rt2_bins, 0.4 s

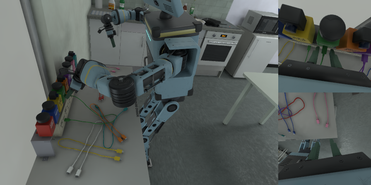R 312 -396 205, -32 27 -91, -6 -96 -27, 34. L 557 205 165, 52 0 -85, 0 -100 0, 34. Base. Camera 329 965 798, -17 -77 -62, -99 11 13

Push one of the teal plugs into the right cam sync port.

0 128 128 128 128 128 128 176 86 127 145 128 155 128 176 128 128 128
